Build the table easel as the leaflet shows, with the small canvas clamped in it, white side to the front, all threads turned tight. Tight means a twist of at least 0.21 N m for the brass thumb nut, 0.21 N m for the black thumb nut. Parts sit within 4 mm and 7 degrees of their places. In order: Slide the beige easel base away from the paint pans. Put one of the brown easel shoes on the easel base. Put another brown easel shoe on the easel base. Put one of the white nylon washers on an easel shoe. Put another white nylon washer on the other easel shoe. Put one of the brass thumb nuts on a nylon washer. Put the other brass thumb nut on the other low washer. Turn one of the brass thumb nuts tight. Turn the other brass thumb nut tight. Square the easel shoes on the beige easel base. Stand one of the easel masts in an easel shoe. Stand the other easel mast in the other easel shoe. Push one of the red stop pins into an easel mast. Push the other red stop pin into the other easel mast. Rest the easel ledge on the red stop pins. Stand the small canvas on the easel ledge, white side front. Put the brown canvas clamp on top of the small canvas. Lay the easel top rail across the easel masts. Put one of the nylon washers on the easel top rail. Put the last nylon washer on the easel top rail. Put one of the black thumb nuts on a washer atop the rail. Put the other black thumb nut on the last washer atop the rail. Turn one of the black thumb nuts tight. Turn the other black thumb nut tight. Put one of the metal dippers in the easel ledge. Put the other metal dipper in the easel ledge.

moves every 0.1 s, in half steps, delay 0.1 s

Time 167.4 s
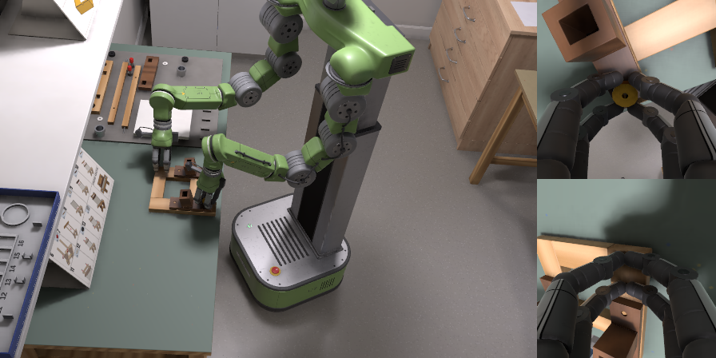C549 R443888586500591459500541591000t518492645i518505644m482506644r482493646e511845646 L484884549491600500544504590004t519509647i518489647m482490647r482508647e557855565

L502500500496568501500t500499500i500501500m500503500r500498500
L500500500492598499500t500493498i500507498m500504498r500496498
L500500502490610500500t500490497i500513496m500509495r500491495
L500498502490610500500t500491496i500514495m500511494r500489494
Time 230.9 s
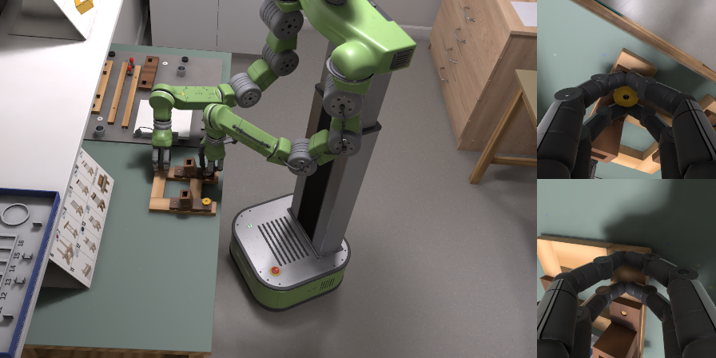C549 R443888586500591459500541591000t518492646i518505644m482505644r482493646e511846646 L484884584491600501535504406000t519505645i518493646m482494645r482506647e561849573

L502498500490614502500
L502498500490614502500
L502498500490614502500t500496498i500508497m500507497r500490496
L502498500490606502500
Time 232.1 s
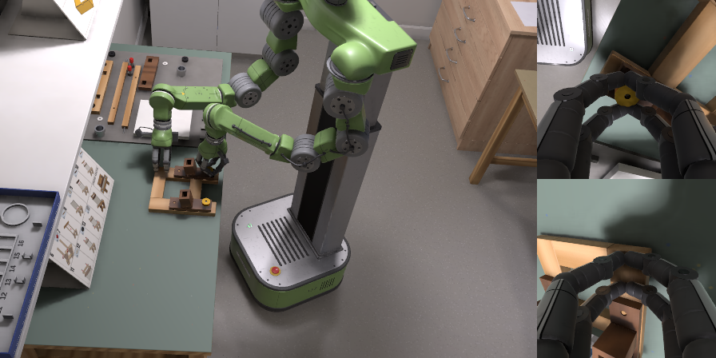C549 R443888586500591459500541591000t518492646i518505644m482505644r482493646e511846646 L485884584492600501411493456000t519504645i518492646m482496645r482507647e563844573

L500498502492602501500t499496498i500511495m500508496r500488494
L502498502494566501500t499497499i500509497m500505498r500491496
Li500508497
L500498500500504500500t499498499i500510496m500506498r500487494
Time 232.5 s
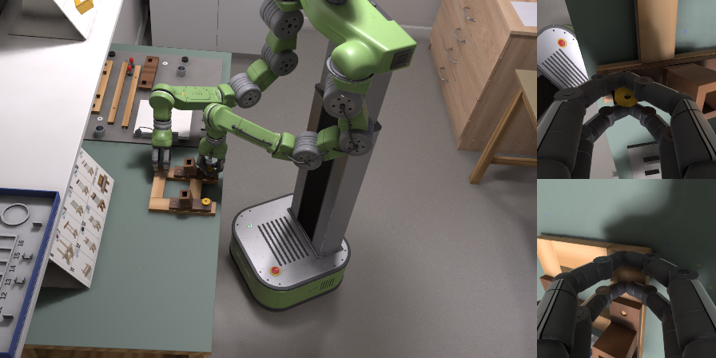C549 R443888586500591459500541591000t518492646i518505644m482505644r482493646e511846646 L485884584492600500402492518000t519501644i518493646m482498644r482507647e564840573

Li500512495m500507497r500485493
Lt499497498i500513494m500508496
Li500512494
Lt499501500i500508496m500503498r500490495
Lt499509502i500498499m500494501r500501498
Lt499515503i500492500m500487502r500508499
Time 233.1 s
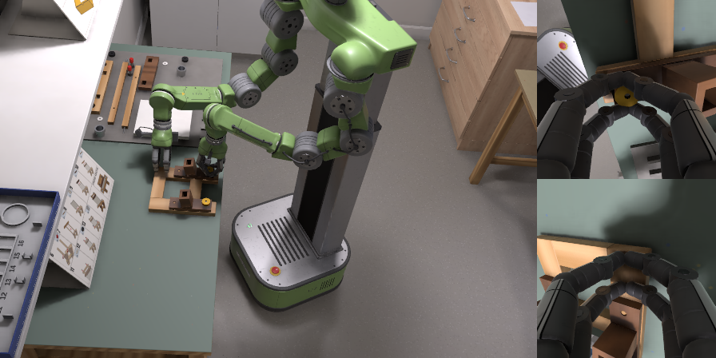C549 R443888586500591459500541591000t518492646i518505644m482505644r482493646e511846646 L484884584492600501402492520000t519501644i518493646m482497644r482508647e564840572

Lt499516503i500490501r500508500
Lt499517503i500491501m500488502r500508500
Lt499508501i500496500m500494501r500504500
Lt500501500i500499500m500498500
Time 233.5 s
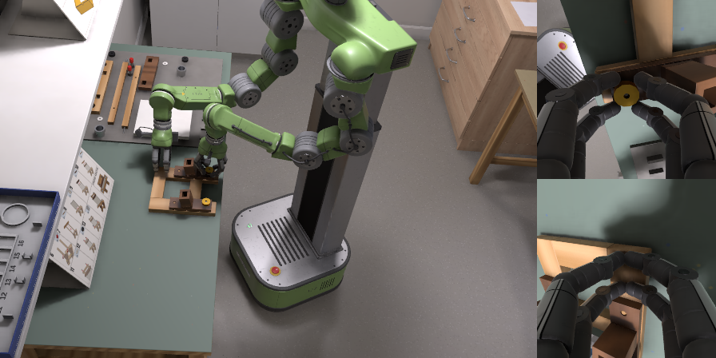C549 R443888586500591459500541591000t518492646i518505644m482505644r482493646e511846646 L484884584492600501402492520016t518517647i518484646m482485646r482515647e563840573

Lt500497500
Lm500501500
Rr500503498
hold
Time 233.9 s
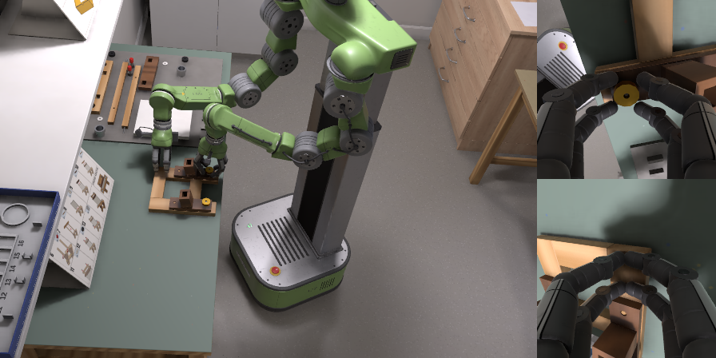C549 R443888586500591459500541591000t518492646i518505644m482505644r482493646e511846646 L484884584492600501402492520017t518517647i518483646m482483646r482517646e563840573

hold
Rr500503499 L502500500500500502500
hold
L502500500500498502500
hold
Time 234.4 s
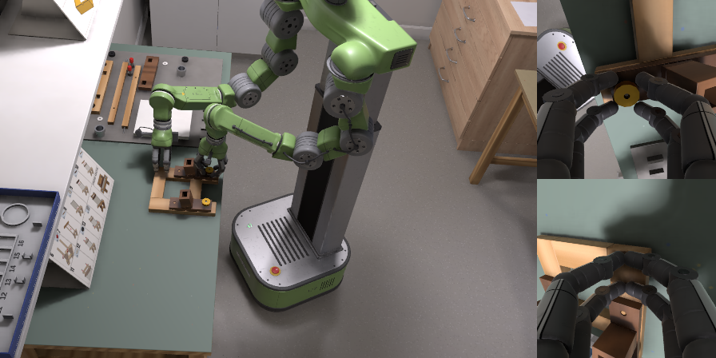C549 R443888586500591459500541591000t518492646i518505644m482505644r482492646e511846646 L484884584491600501402491520017t518516647i518483646m482483646r482517646e564841572

L502500500500498500500t500495500i500505500m500505500r500496500
hold
Lt500495500m500505500r500496500
Lt500495500i500505500m500505500r500495500
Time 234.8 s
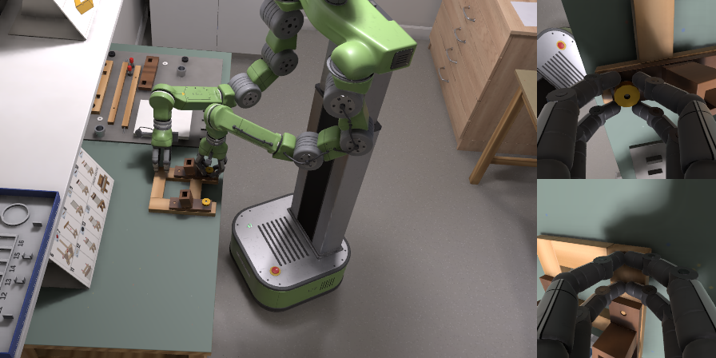C549 R443888586500591459500541591000t518492646i518505644m482505644r482492646e511846646 L484884584491600501402491519009t518512647i518487647m482487647r482514646e564841572

Lt500495500i500505500m500505500
Lt500499500i500505500m500505500r500496500
Li500505500m500501500r500495500
Rr500504498 Lt500501499i500500499r500495500
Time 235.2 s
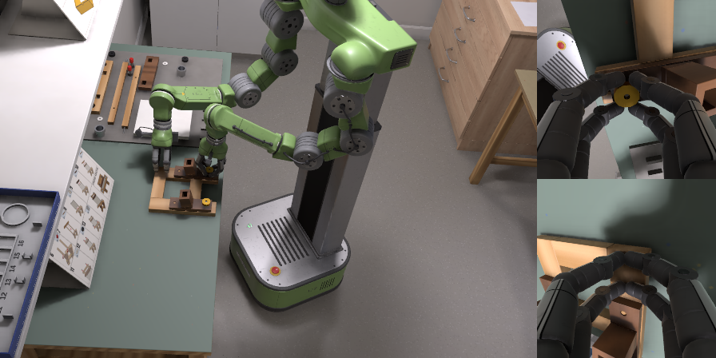C549 R443888586500591459500541591000t518492646i518505644m482505644r482492646e511846646 L484884584491600501402491519003t518510647i518491647m482491647r482510647e564841572

Lt500495498i500505498m500506498r500496498
Lt500488496i500513494m500515494r500488494
Rr500504499 Lt500483492i500522489m500523488r500481489
Lt500484492i500523488m500522488r500479488
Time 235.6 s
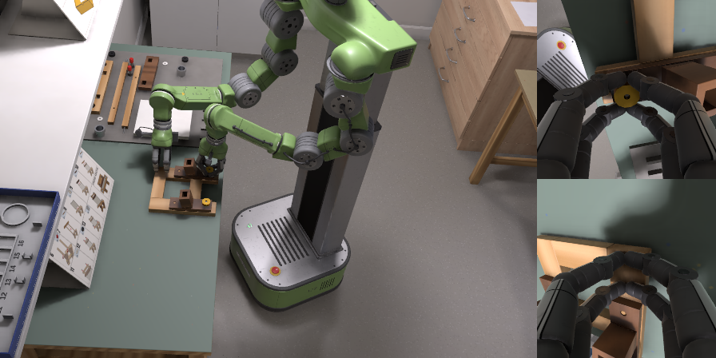C549 R443888586500591459500541591000t518492646i518505644m482505644r482492645e511846646 L484884584491600501402491518000t519506646i518493646m482495646r482507646e564841572

Lt500487493i500523488
Lr500479489
Lm500519489
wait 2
L500498500496544501500
L500498500492586501500
L502496500490606502500t499488494
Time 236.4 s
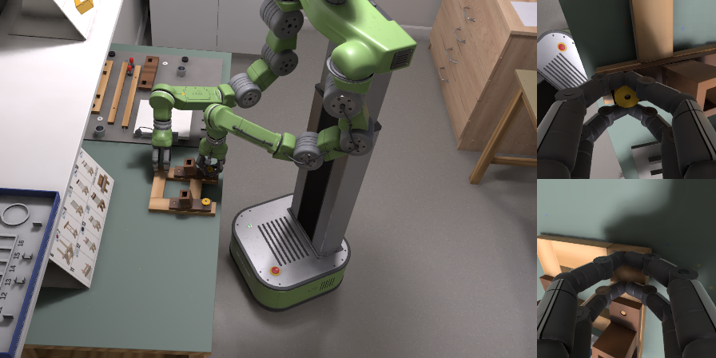C549 R443888586500591459500541591000t518492646i518505644m482505644r482492646e511846646 L484884584491600501405491529000t519504645i518493646m482497645r482507646e564840572

L502498502490602502500
L502498502494566501500
L502498502498526500500
Lm500516491r500478488
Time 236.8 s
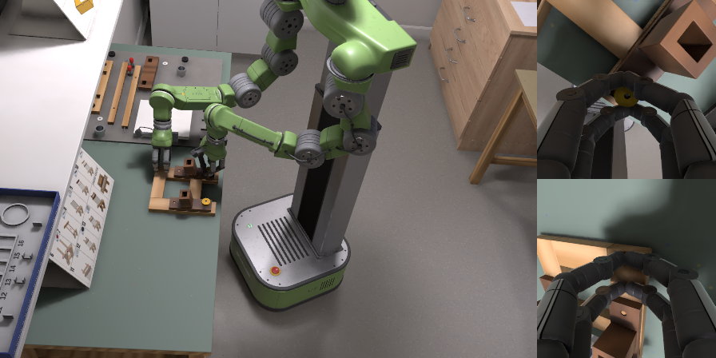C549 R443888586500591459500541591000t518492646i518505644m482505644r482493646e511846646 L484884584490600501442494581000t520501644i518493646m482499643r482507646e565838572

Rt500503499i500500501
L500500502498502500500i500524487
L500500502496524501500
L502500502496546501500
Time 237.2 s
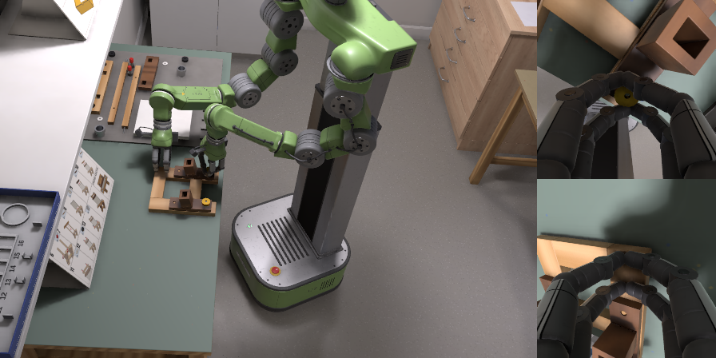C549 R443888586500591459500541591000t518492646i518505645m482505644r482493646e511846646 L484884584490600500445494583000t520501644i518493647m482499644r482509647e565838572

L502500500496558499500
L502500502496556499500
L502500502496536501500
hold
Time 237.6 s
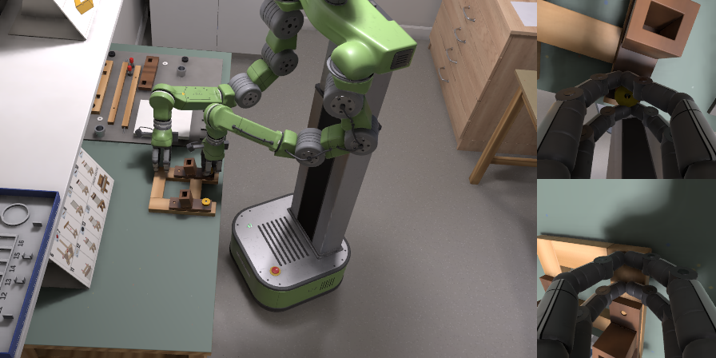C549 R443888586500591459500541591000t518492646i518505645m482505644r482493646e511846646 L484884584491600500478497597000t520500643i518491648m482499643r482509647e565836572

hold
L502500502498526500500
L502500502496550501500
Rt500502499 L502500502494560499500
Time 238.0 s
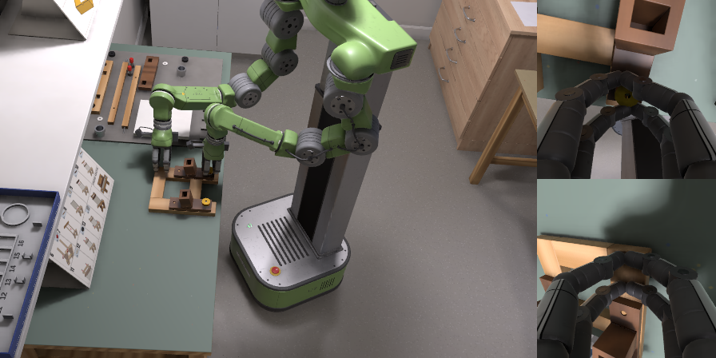C549 R443888586500591459500541591000t518492646i518505645m482505644r482493646e511846646 L484884584490600500490499599000t520500643i518491648m482500643r482509647e565836572

L503500504494556499500
L503500504496536501500
L503500504
hold
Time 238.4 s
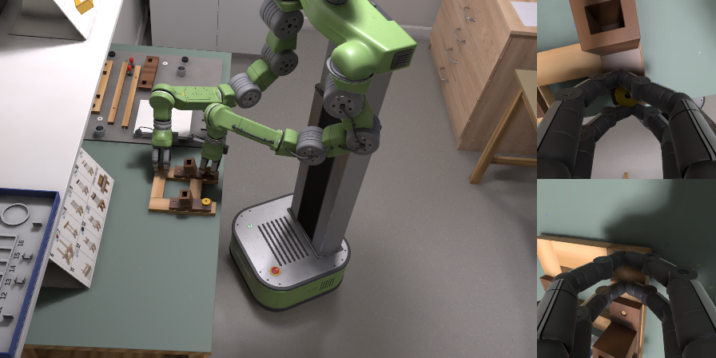C549 R443888586500591459500541591000t518492646i518505645m482506644r482493646e511846646 L484884584490600500525503597000t521498642i518490648m482500643r482510647e566834572

hold
Lt499496498i500524487m500513493r500478489
Lt499505501i500513493m500501498r500489494
Lt499515504i500499498m500488503r500502499
Lt499518504i500494499m500484503r500507500
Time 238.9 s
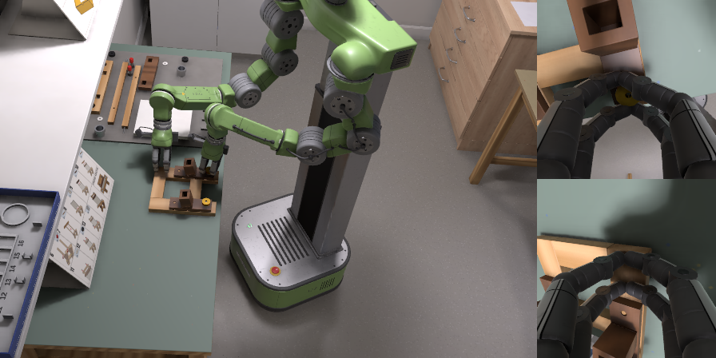C549 R443888586500591459500541591000t518492646i518505645m482506644r482493646e511846646 L484884583490599500527503596000t521499642i518490647m482498644r482509647e566834572

hold
Lt498508502m500490502
Ri500501500 Li500497500m500496501
Lt499501500m500499500
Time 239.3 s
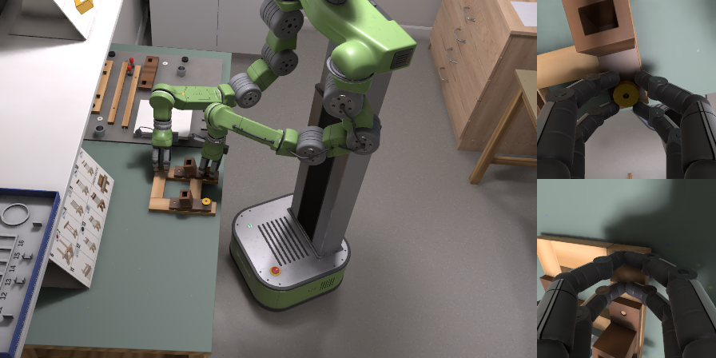C549 R443888586500591459500541591000t518492646i518505645m482505644r482492646e511846646 L485884584490600500527503596016t519516647i518484647m482484647r482516647e566834572

hold
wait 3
L500500500502500498500
L500500500502494498500
L500498500504456497500
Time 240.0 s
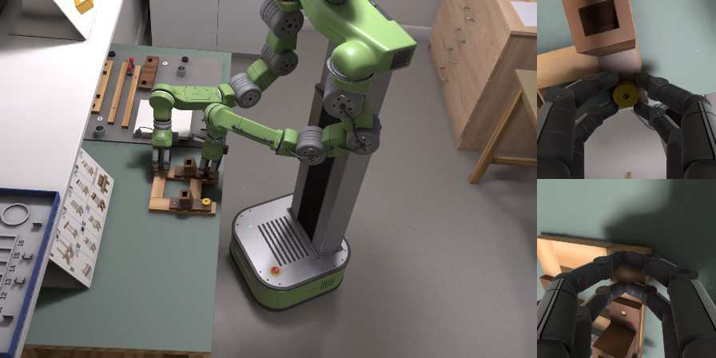C549 R443888586500591459500541591000t518492646i518505644m482505644r482493646e511846646 L484884584491600501526502596017t518517646i518484646m482484646r482516647e565834572

L500498500508412499500
Rt500503499 L500498500510390498500
L502500500510388498500
L502500500508388501500
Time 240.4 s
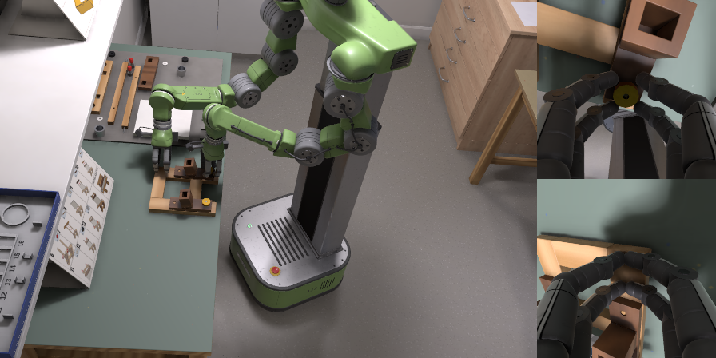C549 R443888586500591459500541591000t518492646i518505644m482505644r482492646e511846646 L484884584492600501465496594017t518517646i518484646m482484646r482516647e564836572

L502500500508394501500
L502498500506432499500
hold
Rr500503498 L500500500500496500500
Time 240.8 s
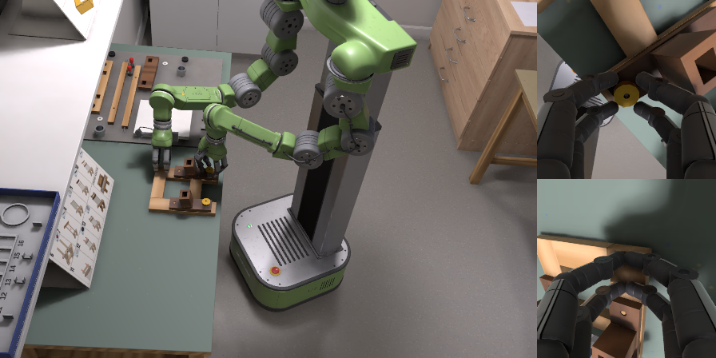C549 R443888586500591459500541591000t518492646i518505644m482505644r482493646e511846646 L484884584492600501418493557017t518517646i518484646m482484646r482516647e564839572

Lt500498500i500503500m500502500r500497500
Rt500502499 Lt500496500i500505500m500505500r500494500
Lt500496500
Lt500496500i500505500m500505500r500494499
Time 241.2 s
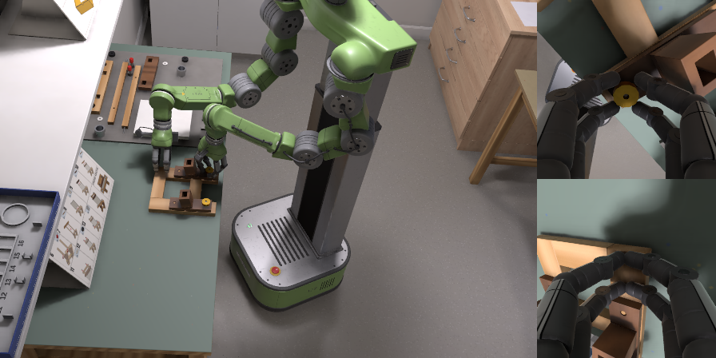C549 R443888586500591459500541591000t518492646i518505644m482505644r482492645e511846646 L484884584492600501418493557012t518514646i518486647m482486646r482513647e564839572

Lt500496500i500505500m500505500r500494499
Lt500496500i500505500m500505500r500495500
Lt500496500i500505500m500501500r500495500
Lt500499500i500501500m500501500r500499500
Lt500495498i500510496m500510496r500491496
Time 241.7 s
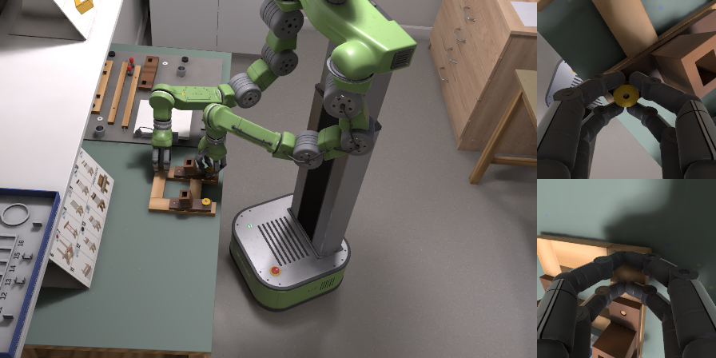C549 R443889586500591459500541591000t518492646i518505644m482505644r482492645e511846646 L484884584492600501418493557003t518510647i518491647m482490647r482508647e564839572

Lt500490495i500518491m500518491r500484491
hold
Lt500491495i500517491m500515492r500484491
Lt500490495i500519490m500517492r500481490
Lt499489495i500521489m500519491r500479489
Lt499489495i500522488m500519490r500478488
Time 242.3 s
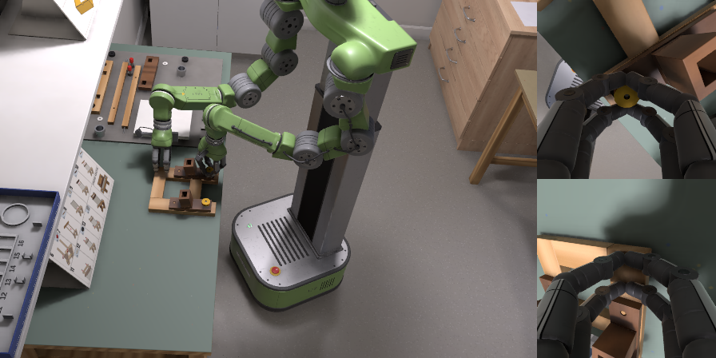C549 R443889586500591459500541591000t518492646i518505644m482505644r482492645e511846646 L484884584492600501418493557000t519504644i518493646m482496645r482507646e564839572

hold
Lm500519489r500477488
Rr500504499 L502498500498520500500t500489494
L502498500496552501500
L502498502494576501500
L502498502492586501500
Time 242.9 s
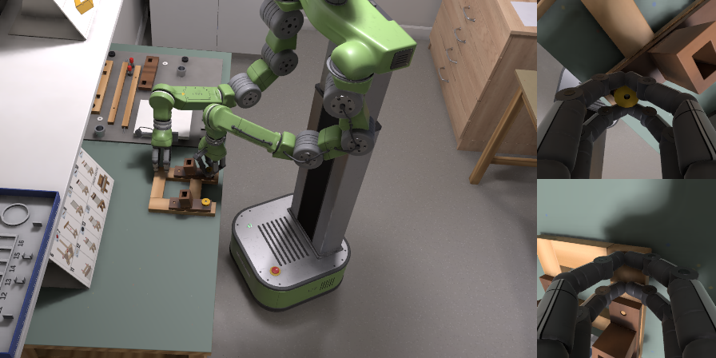C549 R443888586500591459500541591000t518492646i518505644m482505644r482492646e511846646 L484884584492600501428493570000t519504644i518493646m482497645r482507646e564839572

L502498500494568501500m500518490
L502498500498536500500t499492496i500518490m500517491r500479489
L500498500t499491496i500521489m500517491r500479488
hold
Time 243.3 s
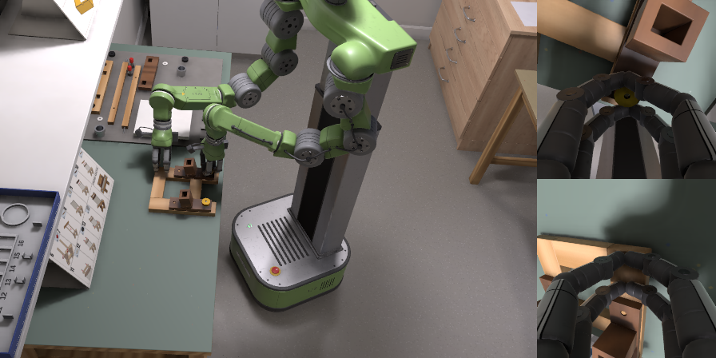C549 R443888586500591459500541591000t518492646i518505644m482505644r482492646e511846646 L484884584492600501467496594000t520502643i518495646m482499644r482506646e564837572

Lm500516491
L502500500498520500500
L502500500494558501500
L502500502494564501500
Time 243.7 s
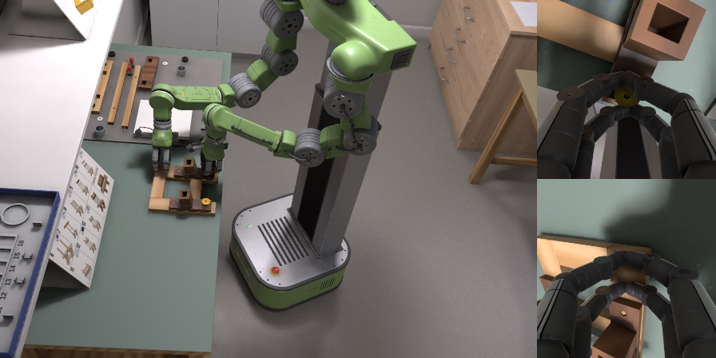C549 R443888586500591459500541591000t518492646i518505644m482505644r482492646e511846646 L484884584492600501472497596000t520501644i518494646m482499644r482506646e564837572

L500500502496536501500i500524487m500516491r500475487
hold
L501500504500502500500
Lt498492496
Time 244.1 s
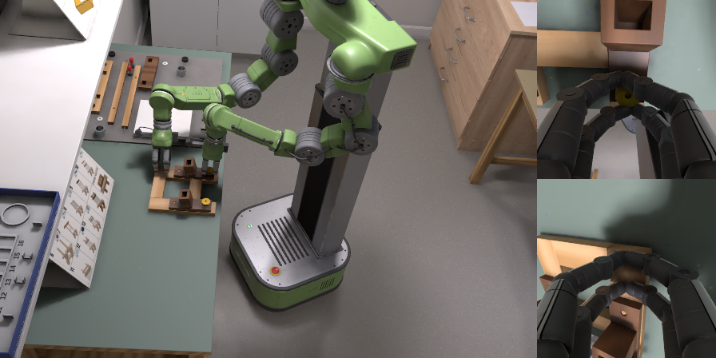C549 R443888586500591459500541591000t518492646i518505644m482506644r482493646e511846646 L484884583491600500501500600000t520500643i518492648m482500643r482508647e565835572

L500500502500522500500i500526485
L502500502496558501500
Rt500503499 L503500504496564501500r500473485
L503500504498538500500t498493496m500516492r500472485
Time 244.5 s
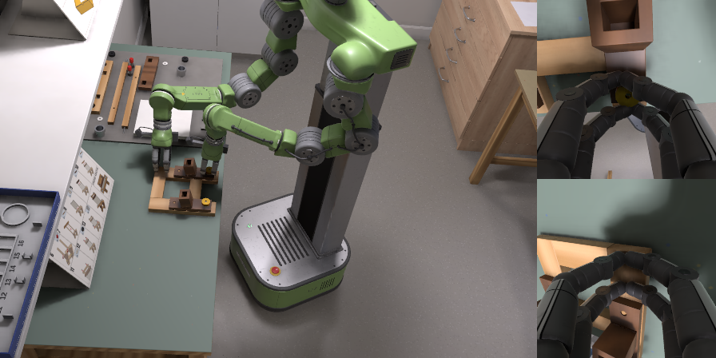C549 R443888586500591459500541591000t518492646i518505644m482506644r482493646e511846646 L484884583491600501519501598000t520499643i518491648m482501643r482509648e565835572

Li500528485e498488500
hold
Lm500516491
hold
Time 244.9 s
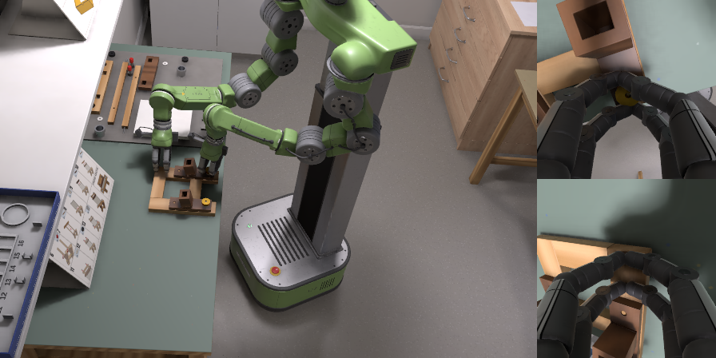C549 R443888586500591459500541591000t518493646i518505644m482506644r482493646e511846646 L484884583491600501535502594000t520498642i518490648m482501644r482509648e565833572

Lt499496498i500525487m500513493r500475487
Lt499505501i500513493m500502498r500487493
Lt499515504i500499497m500488502r500502497
Rt500502499 L503502504500500498500t499518505i500493499m500484503r500507499
Lt499518505m500485503r500508499
Lt498516504m500489502r500508501
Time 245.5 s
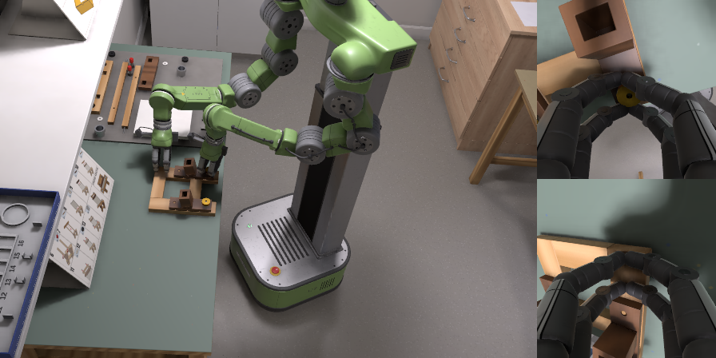C549 R443888586500591459500541591000t518493646i518505644m482506644r482493646e511846646 L484884583492600501535502594001t520506644i518489646m482493645r482510646e565833572

Lt499504501m500496501r500503500
Lt499499500i500499500m500499500
hold
hold
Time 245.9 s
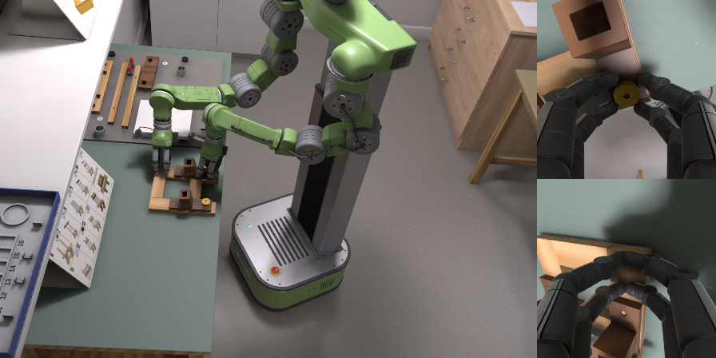C549 R443888586500591459500541591000t518492646i518505644m482505644r482493646e511846646 L484884584492600501535502594019t519519647i518484647m482483647r482517647e565833572

hold
hold
R504488510 L500486502t500501500i500499500m500499500r500501500
R502470516 L500474502
R501456520i500499500 L502468500
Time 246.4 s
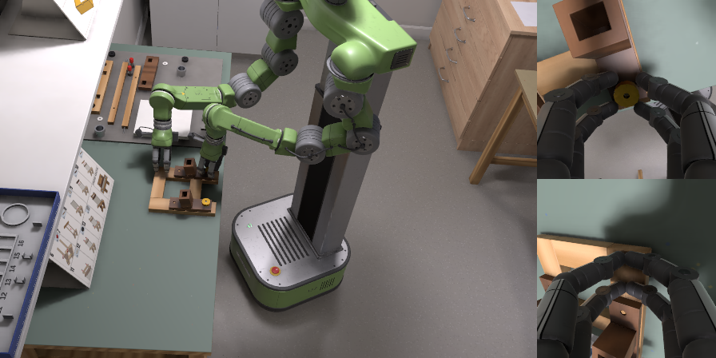C549 R444888586500591459500541591000t518493646i518506645m482506645r482493646e511846646 L484883584492600501535502594017t518517647i518483647m482483647r482517647e565833572

R503456520m500498499 L504470499m500499500r500501500
R502472512t500499501i500502502m500503501r500498501 L504480499
R503490504500500500500i500501502 L502492500
Rt500500501
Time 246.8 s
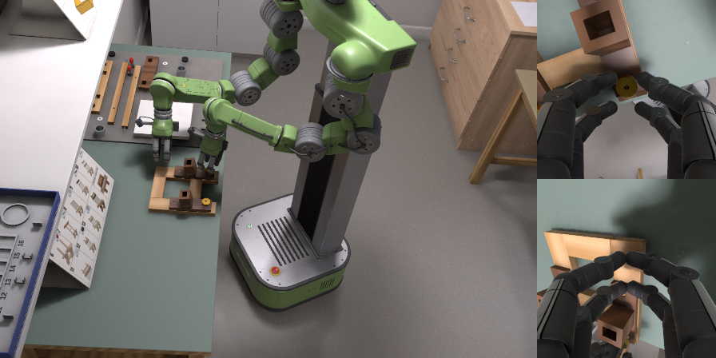C549 R444880590500591459500541591000t518493646i518507645m482507645r482493646e511845647 L484877584492600501535502594019t518518647i518483647m482482647r482518647e564831572

Rt500502500i500498500m500500501r500500501
R502502498r500501500e495512497 L502500502500498500500e498510500
R501518492t500502500i500498500m500498501r500502500 L502500502500486502500
R501536484i500498500m500497500r500502500 L502500500502474502500
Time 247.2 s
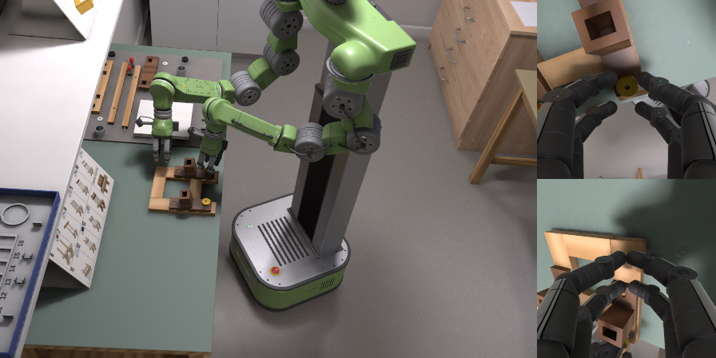C549 R444880590500591459500541591000t518493646i518507647m482509647r482492647e510845647 L484877584492600501535502594019t518518647i518482647m482482647r482518647e564831572

R501536484t500503498i500493497m500495497r500506497 L502500500504466499500
R502528488t500513493i500479489m500481490r500519490 L502502500504464499500
R503518491t500521487i500469479m500471481r500530480 L502502500502462500500
R503514493t500516491i500477486m500478487r500522487 L502500500502462500500
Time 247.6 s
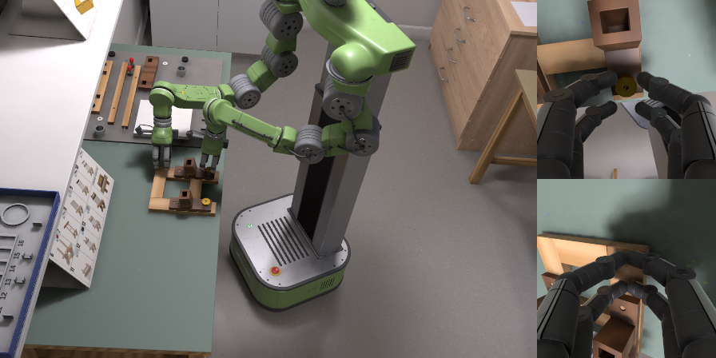C549 R443887587500591459500541591000t518494646i518506646m482506646r482495646e510848646 L484878584492600501513500599019t518518647i518482647m482482647r482518647e564833572

Rt500508496i500488493m500489494r500511494 L502502502502464500500
Rt500501499i500498499m500499499r500501499 L500502500504464501500
Rt500500499i500499499m500500499 L500502498504464499500
Rr500501499 L502502498504464499500
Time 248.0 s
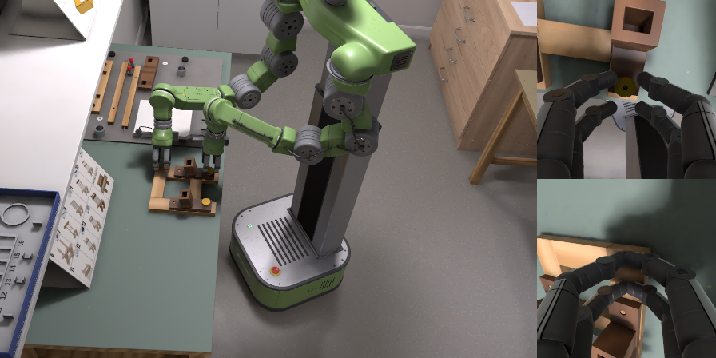C549 R444888586500591459500541591000t518494646i518505645m482506645r482494645e510848646 L484878584491600501486498599019t518518647i518482647m482482647r482518647e564835572

L502500500502464500500
L502500500502464500500
Ri500499500r500503499 L500500500502464500500
L502502500504462501500
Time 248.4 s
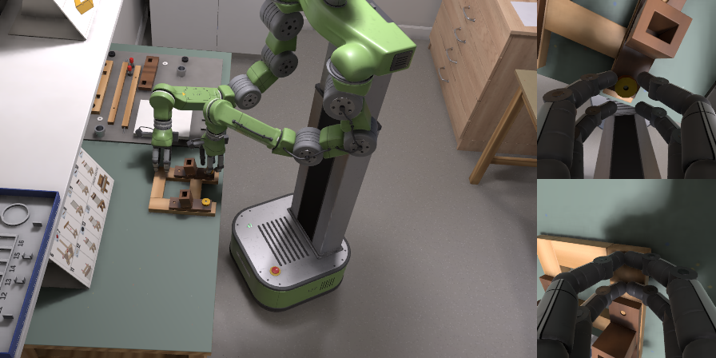C549 R443888586500591459500541591000t518492645i518505645m482506644r482493645e511848646 L484878584492600500460496592019t518518647i518482647m482482647r482518647e563836573

L502502500504462501500
Rm500500501 L502502500502464500500
L500502500502464500500
L500500500504464499500
